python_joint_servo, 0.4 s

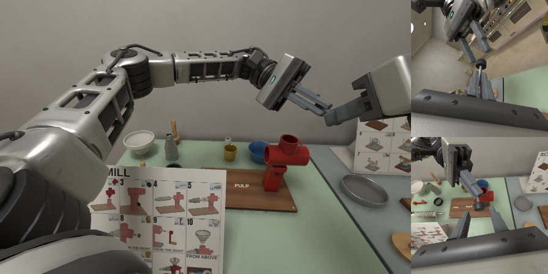R joints 127 27 -94 114 -91 59 -132, 424 40 384, 55 45 -70, 71 -70 11, 43. L joints 105 43 -104 76 -1 75 23, 470 84 370, -28 -94 -21, -29 29 -91, 5. Torso joints 466. Base. Head 41 34. Camera 107 58 498, 63 54 -56, 66 -75 0
right.servo_j([2.225, 0.472, -1.647, 1.988, -1.591, 1.032, -2.301])
right.gripper.move(0.043)
left.servo_j([1.833, 0.756, -1.815, 1.330, -0.019, 1.317, 0.408])
left.gripper.move(0.005)
torso.move(0.466)
base.move(0.000, 0.000, 0.000)
head.move(0.716, 0.592)

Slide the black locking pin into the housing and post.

right.servo_j([2.197, 0.445, -1.668, 1.970, -1.633, 1.011, -2.287])
left.gripper.move(0.000)
